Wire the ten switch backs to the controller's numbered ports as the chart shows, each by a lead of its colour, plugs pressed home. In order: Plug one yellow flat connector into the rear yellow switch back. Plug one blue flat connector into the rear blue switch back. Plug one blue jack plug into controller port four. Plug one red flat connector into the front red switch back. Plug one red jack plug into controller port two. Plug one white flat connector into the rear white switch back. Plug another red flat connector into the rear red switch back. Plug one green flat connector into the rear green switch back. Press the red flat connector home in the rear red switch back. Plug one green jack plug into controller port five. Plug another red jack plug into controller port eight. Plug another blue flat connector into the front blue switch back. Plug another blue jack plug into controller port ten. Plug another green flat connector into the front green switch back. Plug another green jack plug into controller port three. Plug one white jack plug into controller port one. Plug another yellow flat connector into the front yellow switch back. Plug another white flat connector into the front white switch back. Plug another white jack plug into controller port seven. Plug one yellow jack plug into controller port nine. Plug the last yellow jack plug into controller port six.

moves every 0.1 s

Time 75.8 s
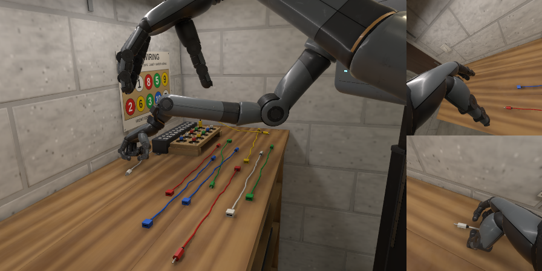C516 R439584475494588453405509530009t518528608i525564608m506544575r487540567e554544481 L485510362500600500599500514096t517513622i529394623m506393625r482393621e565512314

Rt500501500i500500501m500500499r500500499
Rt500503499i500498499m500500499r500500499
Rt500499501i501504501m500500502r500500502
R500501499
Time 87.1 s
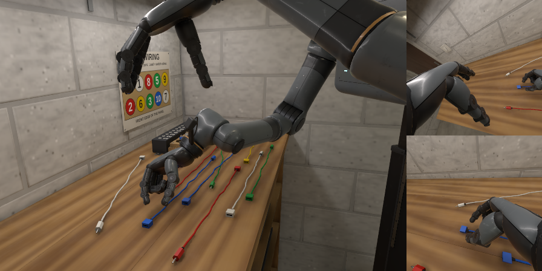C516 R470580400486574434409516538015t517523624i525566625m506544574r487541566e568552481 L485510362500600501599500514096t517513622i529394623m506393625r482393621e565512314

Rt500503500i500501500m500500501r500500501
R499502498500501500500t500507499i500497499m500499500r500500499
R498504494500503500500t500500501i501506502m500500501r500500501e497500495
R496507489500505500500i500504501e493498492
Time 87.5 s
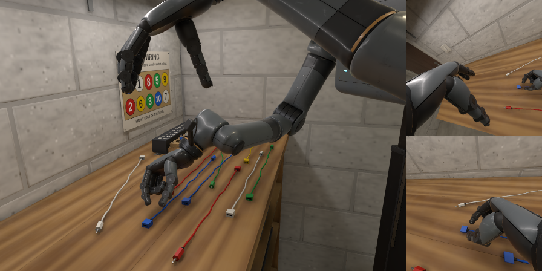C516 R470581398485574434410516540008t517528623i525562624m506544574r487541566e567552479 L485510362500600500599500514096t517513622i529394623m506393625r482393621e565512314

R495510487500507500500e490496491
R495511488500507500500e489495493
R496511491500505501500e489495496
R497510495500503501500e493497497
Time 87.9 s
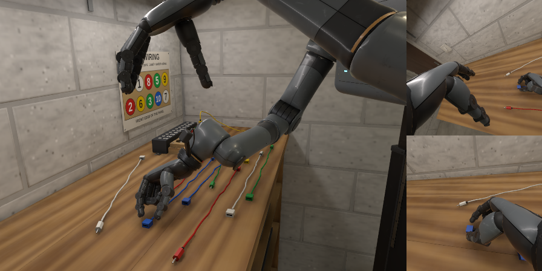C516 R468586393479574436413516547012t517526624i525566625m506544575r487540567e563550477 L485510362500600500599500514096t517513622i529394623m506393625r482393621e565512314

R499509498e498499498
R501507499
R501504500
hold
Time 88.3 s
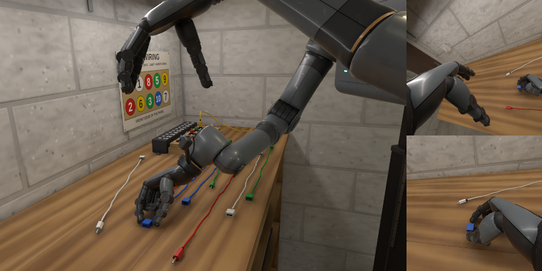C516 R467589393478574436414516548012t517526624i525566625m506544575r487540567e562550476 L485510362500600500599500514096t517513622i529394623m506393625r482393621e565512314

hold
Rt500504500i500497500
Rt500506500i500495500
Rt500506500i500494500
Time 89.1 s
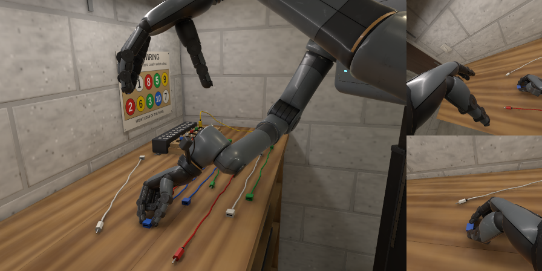C516 R467589393478574436414516548004t517532624i525561625m506544574r487541566e563550476 L485510362500600501599500514096t517513622i529394623m506393625r482393621e565512314

Rt501513496i499488496
R500501501t502514496i499487495m500500497r500500497
R500502501t501509497i499491497m500500497r500500497
R500503501t502511497i499490497m500500497r500500497
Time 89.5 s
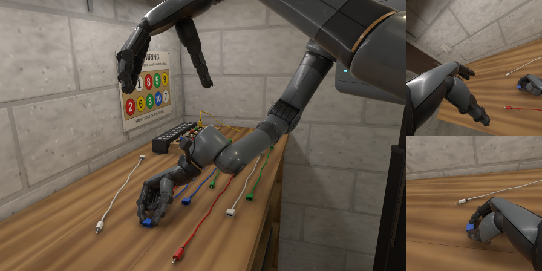C516 R467589393478574436414516548004t517532623i525560625m506544570r487541562e563550476 L485510362500600501599500514096t517513622i529394623m506393625r482393621e565512314

Rt502513496i499488496m500500497r500500497
Rt502515495i499486494m500500497r500500497
Rt502517494i499483493m500500497
Rt502519493i499482492m500500497r500501498
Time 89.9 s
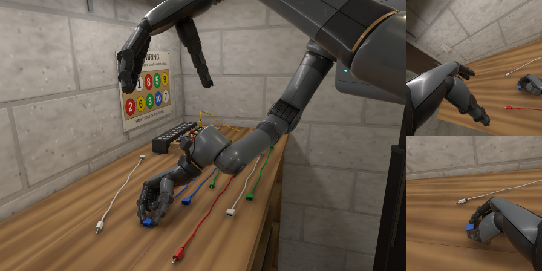C516 R467589393478574436414516548003t517532623i525560624m506544567r487541559e563550476 L485510362500600501599500514096t517513622i529394623m506393625r482393621e565512314

Rt502522492i498480491m500500497
Rm500501498r500501499
Rr500501499
Rr500501499
hold
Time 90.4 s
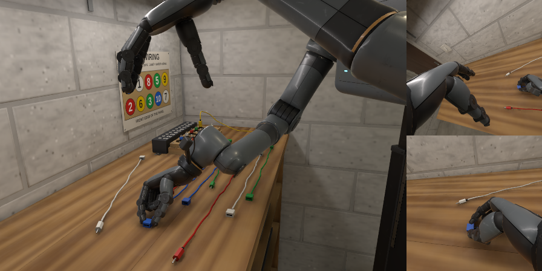C516 R467589393478573436414516548003t516533623i525560624m506545564r486542557e563550476 L485510362500600501599500514096t517513622i529394623m506393625r482393621e565512314

R500500501
R500495501
R500486503
R501477505501499501500t505514496i499486495m500500499
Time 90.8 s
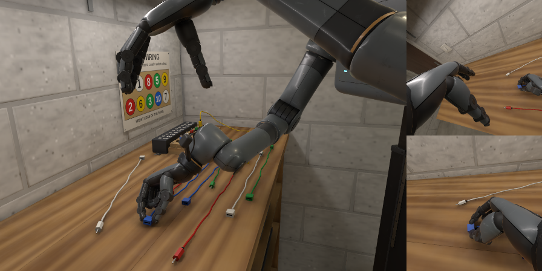C516 R467586394478574436414516548002t513534623i525560624m506545564r486543557e563550477 L485510362500600501599500514096t517513622i529394623m506393625r482393621e565512314

R503468512504498501500t505508498i500492497
R505460520506496502500e495495522
R506454528508494503500t504510498i499490497e494492530
R507453535510492504500t503512497i499487496e495490534
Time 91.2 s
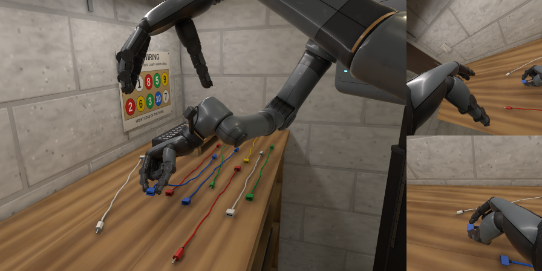C516 R469571402478578441411509545004t515533623i525561624m506545563r486543557e561548485 L485510362500600501599500514096t517513622i529394623m506393625r482393621e565512314

R509458540512490503500t503515496i499485495e496487537
R510467543514488501500t503517494i498483493e496483540
R510477546517485499500t504519493i498482492e496479543
R510486550520482498500t505521492i498480491e498475544
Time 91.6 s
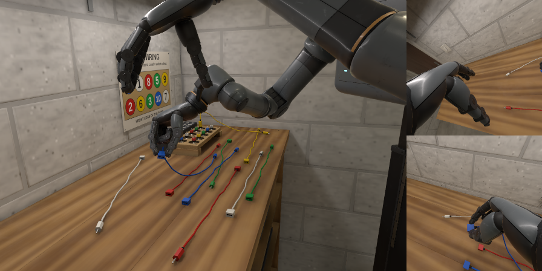C516 R474557421485588456405499530002t513534623i525560625m506545563r486543557e560541502 L485510362500600501599500514096t517513622i529394623m506393625r482393621e565512314

R511494552523480499500e503472545
R512499553524480500500e507469544
R512500553524480501500t507520493e512468543
R513500553523480503500e518466542
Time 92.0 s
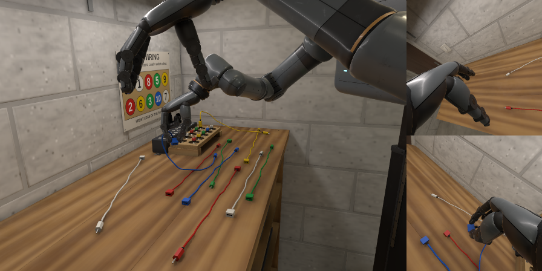C516 R478556442493598482400494503001t512534622i525560624m506545563r486543557e563528521 L485510362500600501599500514096t517513622i529394623m506393625r482393621e565512314

R513501553523480505500t507517495i498483493e524464540
R514502553523480507500t507510497i499489496e529460538
R514503554522480510500t506508498i499491497e536456536
R514503554520480512500
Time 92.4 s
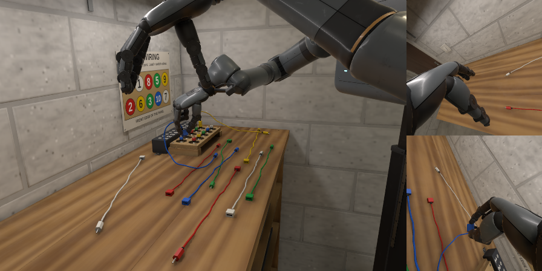C516 R484557469482597516407488466003t515533623i525560625m506545563r486543557e576511538 L485510362500600501599500514096t517513622i529394623m506393625r482393621e565512314

R513502549518482512500t504512497i499489496
R512502545516484512500t503514496i499487495e535454516
R511503543514484513500t504517495i499485494e535462510
R511504540512484513500t504518494i499483493e543487505
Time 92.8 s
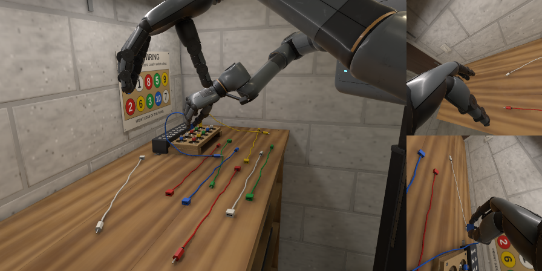C516 R489558490458586530422483440003t515533623i525560625m506545563r486543557e592492546 L485510362500600501599500514096t517513622i529394623m506393625r482393621e565512314

R512505542511485513500t504521492i498480491
R509506547510487514500t505521492
R505510551510487514500
R498516545507490512500t507520493
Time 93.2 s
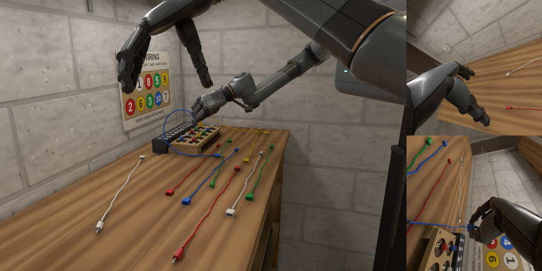C516 R492559505438572530440480423002t513534623i525560624m506545563r486543557e614502543 L485510362500600501599500514096t517513622i529394623m506393625r482393621e565512314

R490521536504493508500
R481519525502496504500
R475516517t506518494i498482492
R475510512t507520493i499480491
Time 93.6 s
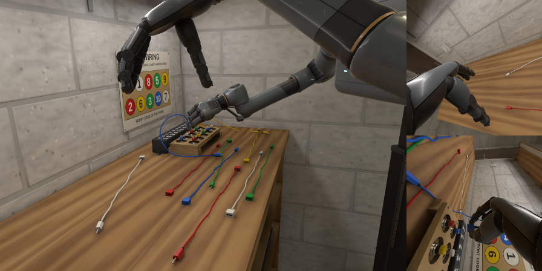C516 R485567520427563527450479416002t513534623i525560624m506545563r486543557e614517538 L485510362500600500599500514096t517513622i529394623m506393625r482393621e565512314

R480505508
R486502505
R491501503t506515495i499484494
R496500502t505509498i499491497
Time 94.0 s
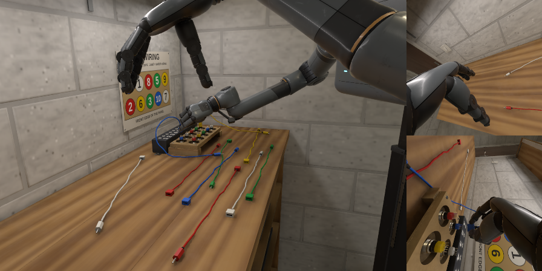C516 R478569523428563527450479416002t513534623i525560624m506545563r486543557e607518538 L485510362500600500599500514096t517513622i529394623m506393625r482393621e565512314

Rt505508498
hold
hold
hold
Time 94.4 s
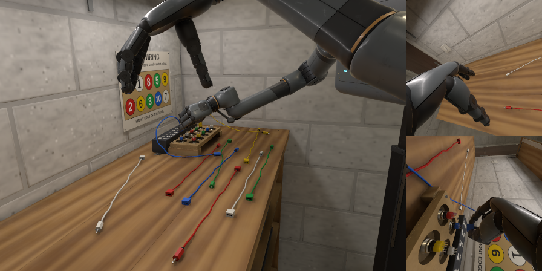C516 R478569523428563527450479416004t515532623i525560625m506545563r486543557e607518538 L485510362500600500599500514096t517513622i529394623m506393625r482393621e565512314

hold
R502503499498502501500
R504506498497503502500
R504507498497502503500
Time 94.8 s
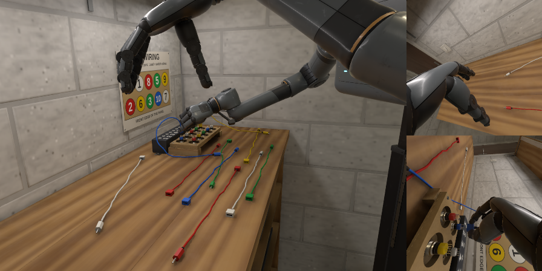C516 R478570523428563527449477417004t515532623i525560625m506545563r486543557e608521537 L485510362500600500599500514096t517513622i529394623m506393625r482393621e565512314

R502506498497501502500
R501505499498501501500
R500504500499500501500
R500503501498500502500
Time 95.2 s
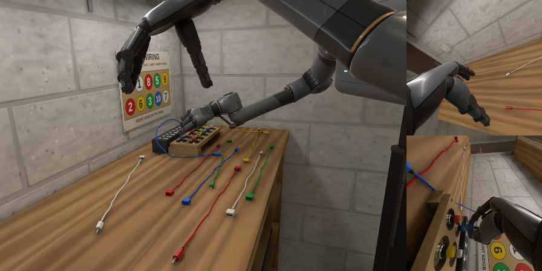C516 R479572522426562526448473419004t515532623i525560625m506545563r486543557e610526534 L485510362500600500599500514096t517513622i529394623m506393625r482393621e565512314

R500503501496500502500t502510497i499491497
R500504502496500502500t502512497i499489496m500500501
R499504502496500502500t503514496i499487495
R498504502497500502500t504516495i499484494
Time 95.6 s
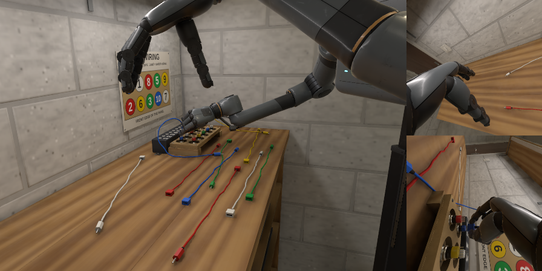C516 R479573522424561523449467420003t514533623i525561625m506545563r486543557e611530530 L485510362500600501599500514096t517513622i529394623m506393625r482393621e565512314

R499504502497500502500t504517494i498482492
Rt505519493i498480491
R499504502498501501500t506520493i498479491
R499504502
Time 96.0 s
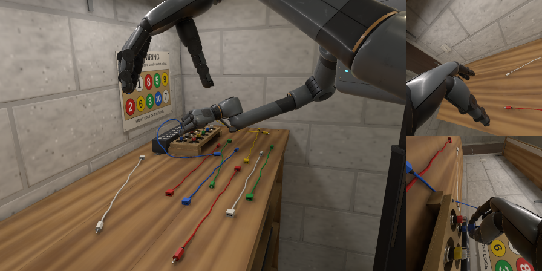C516 R479573522422560521450463422001t512535622i525560624m506545564r486543557e611533528 L485510362500600501599500514096t517513622i529394623m506393625r482393621e565512314

hold
hold
hold
hold
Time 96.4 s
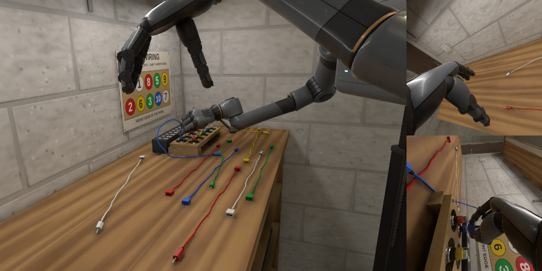C516 R479573522422559521450461422001t512535622i525560624m506545564r486543557e611533528 L485510362500600501599500514096t517513622i529394623m506393625r482393621e565512314

hold
R498505502499500499500
R497507503498500499500t508519494
R497508503497500499500
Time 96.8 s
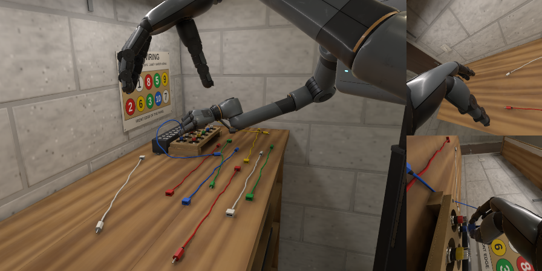C516 R478574522422560519450460423001t511535622i525560624m506545564r486543557e611533528 L486510362500600501599500514096t517513622i529394623m506393625r482393621e565512314

R497509503497500499500
R497510503497500499500
R497511503
R496510503499501499500t509518494
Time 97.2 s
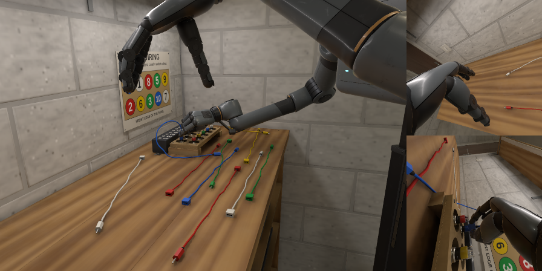C516 R478575522422560517451457424001t511535622i525560624m506545564r486543557e610534527 L486510362500600501599500514096t517513622i529394623m506393625r482393621e565512314

R497509503499501498500
R496510503497500499500
R495510504495500499500t510518494
R495510504495501498500
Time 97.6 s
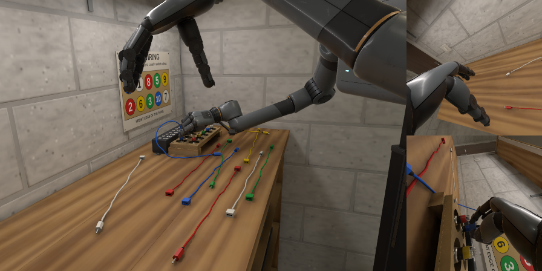C516 R478576522422561514451454426001t512535622i525560624m506545564r486543557e609535527 L486510362500600501599500514096t517513622i529394623m506393625r482393621e565512314

R494509504497501497500
R495507503500500496500
R495506502503500495500
R496506502504500496500
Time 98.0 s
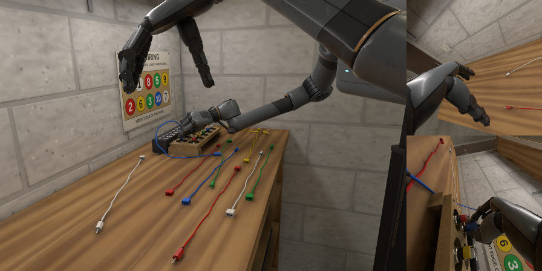C516 R477576523425565514449456426001t512535622i525560624m506545564r486543557e608532529 L486510362500600501599500514096t517513622i529394623m506393625r482393621e565512314

R498506501504500499500t510519493
R500504501503501503500
R502501500502501505500
R503499500502500504500
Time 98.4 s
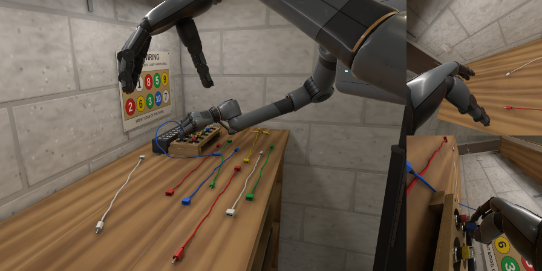C516 R478576523423561517450458425001t513535622i525560624m506545564r486543557e610534527 L485510362500600501599500514096t517513622i529394623m506393625r482393621e565512314

R504497500503500503500
R503497499
hold
R503497500
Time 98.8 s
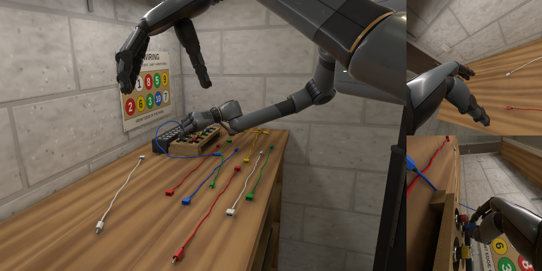C516 R478575522421559519451458424002t514534623i525560625m506545564r486543557e611535526 L485510362500600500599500514096t517513622i529394623m506393625r482393621e565512314

L501499500
R501499500
hold
hold
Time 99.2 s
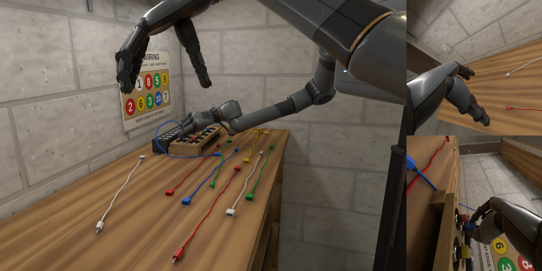C516 R478575523421559518451458423002t514534623i525561625m506545564r486543557e611535526 L485510362500600500599500514096t517513622i529394623m506393625r482393621e565512314

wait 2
R502499500t506513496i499485494
Rt501503499i499496499
Rt500499500i500501500
R501499499t500499500i500501500
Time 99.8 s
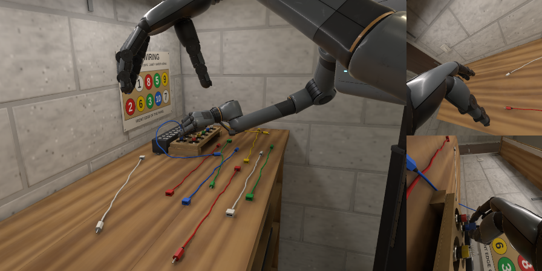C516 R478575523421559519451458424004t514533623i525563625m506545564r486543557e611535526 L485510363500600500599500514096t517513622i529394623m506393625r482393621e565512314

Rt500498500i500501500 L501500500
Rt500497500i500501500
Rt500496500i500503500
L500500499
Rt501497500m500499503r500499503
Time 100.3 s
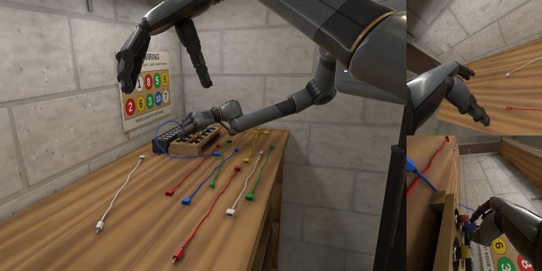C516 R478575522421559519451458424009t514529623i525565625m506545564r486543557e611535526 L485510363500600500599500514096t517513622i529394623m506393625r482393621e565512314

Rt502498501m500500506r500498506
Rm500500506r500498506
Rt502499501m500500506r500499506
R501499500m500499505r500500504
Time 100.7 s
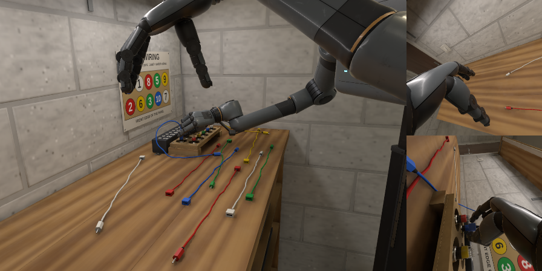C516 R478575522421559519451458424012t516527624i525566625m506544571r487540563e611535526 L485510362500600500599500514096t517513622i529394623m506393625r482393621e565512314

R503497499t501500500m500499504r500500503
R506495499
R509492499
R512488497
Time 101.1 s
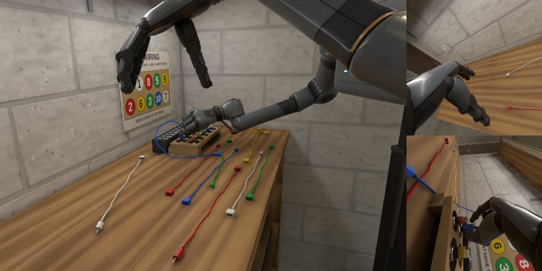C516 R480573522421559519451458424012t517527624i525566625m506543574r487540566e614534527 L485510362500600500599500514096t517513622i529394623m506393625r482393621e565512314

R514481497
R514474496
R513467494
R509462492498501500500
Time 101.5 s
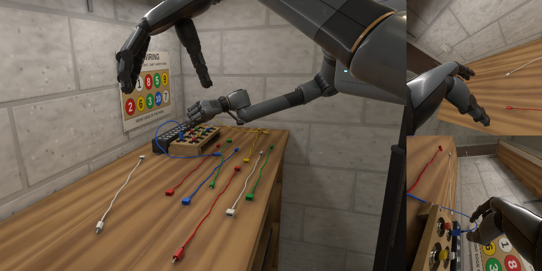C516 R486562520421559519451458424012t517527624i525566625m506543574r487540566e621527530 L485510362500600500599500514096t517513622i529394623m506393625r482393621e565512314

R503458487494502499500
R497458483490503497500
R491461478484505496500 L500500500
R487465476478507497500
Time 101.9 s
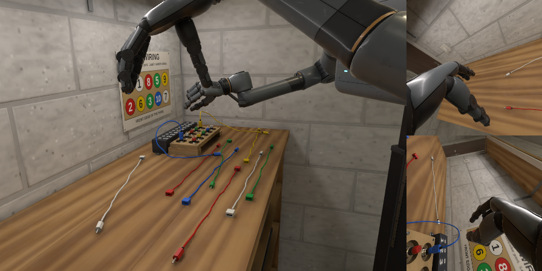C516 R486545513425565513445450434012t517527624i525566625m506543574r487540566e620515537 L485510362500600500599500514096t517513622i529394623m506393625r482393621e565512314

R486468475474508499500
R486472475472508501500
R487473475472508504500
R486472474474508506500
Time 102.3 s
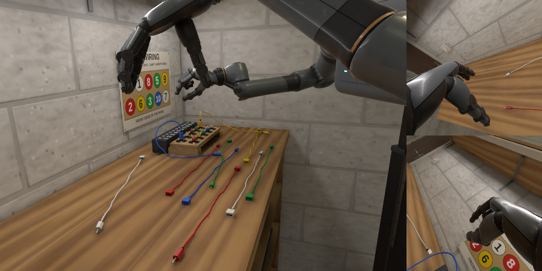C516 R480532502425566495439429466012t517527624i525566625m506543574r487540566e615523534 L485510362500600500599500514096t517513622i529394623m506393625r482393621e565512314

R485470471479507507500
R485467470485506507500
R486468472492503505500
R488473476496501502500
